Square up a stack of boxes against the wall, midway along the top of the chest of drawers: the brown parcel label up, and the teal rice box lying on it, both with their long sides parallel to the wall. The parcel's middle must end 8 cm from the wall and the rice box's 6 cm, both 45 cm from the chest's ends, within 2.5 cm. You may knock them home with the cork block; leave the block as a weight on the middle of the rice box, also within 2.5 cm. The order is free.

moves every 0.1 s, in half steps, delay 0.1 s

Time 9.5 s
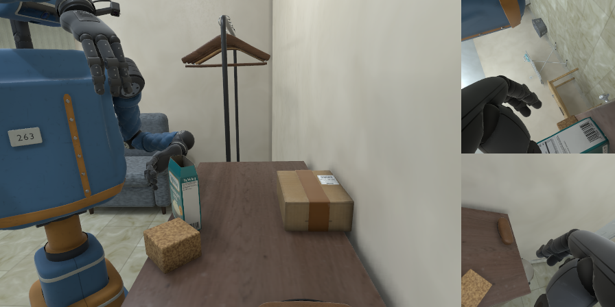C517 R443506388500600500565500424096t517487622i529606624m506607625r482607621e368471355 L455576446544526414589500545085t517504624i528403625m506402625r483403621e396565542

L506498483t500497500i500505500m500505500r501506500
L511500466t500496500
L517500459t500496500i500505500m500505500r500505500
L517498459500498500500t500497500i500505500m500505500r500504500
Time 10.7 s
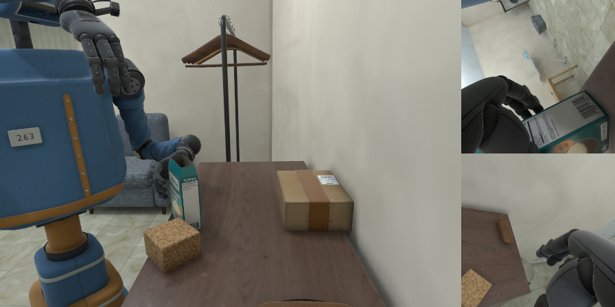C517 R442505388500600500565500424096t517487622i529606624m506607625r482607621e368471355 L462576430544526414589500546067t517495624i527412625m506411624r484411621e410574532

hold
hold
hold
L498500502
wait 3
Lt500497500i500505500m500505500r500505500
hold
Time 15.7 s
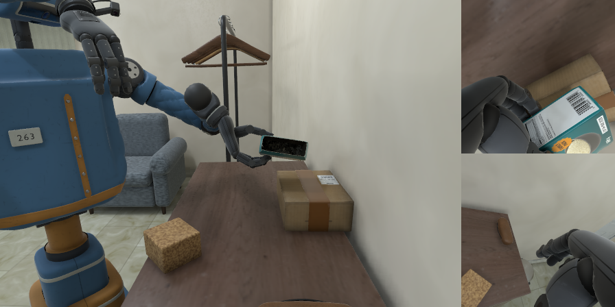C517 R443505388500600500565500424096t517487622i529606624m506607625r482607621e368471355 L522552434599513497514404523041t518484624i526427625m506427625r485427621e481546507

L511558505518492485500t503458486i498527492m500516495
L510540501507498495500
L504518501
L498502500
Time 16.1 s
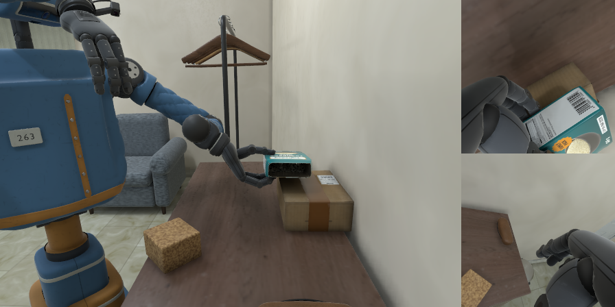C517 R443505388500600500565500424096t517487622i529606624m506607625r482607621e368471355 L525564436600502506501400509041t518484624i526427625m506427625r485427621e479550505

hold
hold
hold
L496496501
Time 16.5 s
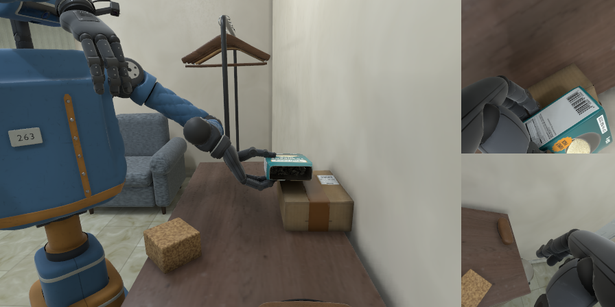C517 R443505388500600500565500424096t517487622i529606624m506607625r482607621e368471355 L525565436600502506502400509041t518484624i526427625m506427625r485427621e479550505

L496496501502500498500
hold
hold
hold
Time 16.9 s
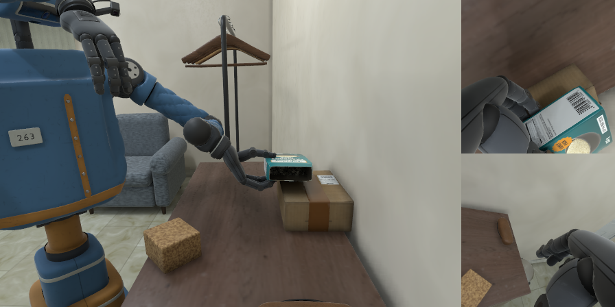C517 R443505388500600500565500424096t517487622i529606624m506607625r482607621e368471355 L525565436600502506502400509041t518484624i526427625m506427625r485427621e479550505

hold
hold
hold
hold
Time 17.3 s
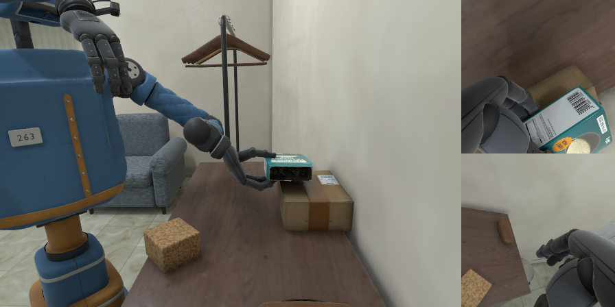C517 R443505388500600500565500424096t517487622i529606624m506607625r482607621e368471355 L525565436600502506502400509041t518484624i526427625m506427625r485427621e479550505

L500500498510500497500
L502508498516502496500
L502514498518502496500
L500514498516502496500
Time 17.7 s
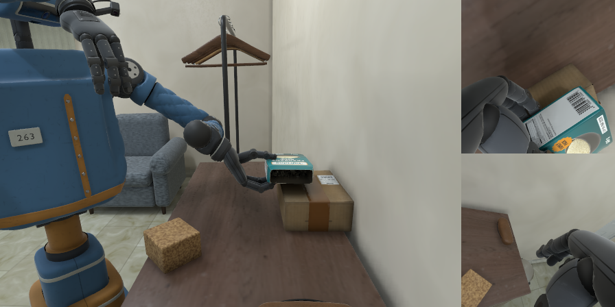C517 R443506388500600500565500424096t517487622i529606624m506607625r482607621e368471355 L526567435600501505501400501041t518484624i526427625m506427625r485427621e479551503

L498512500
L498508500504500497500
hold
L496496501
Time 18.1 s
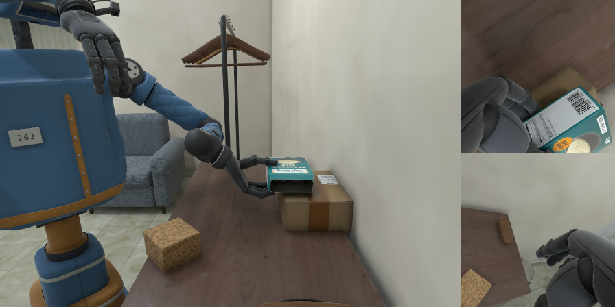C517 R443505388500600500565500424096t517487622i529606624m506607625r482607621e368471355 L526570435600500504500400496041t518484624i526427625m506427625r485427621e478551502

hold
hold
hold
hold
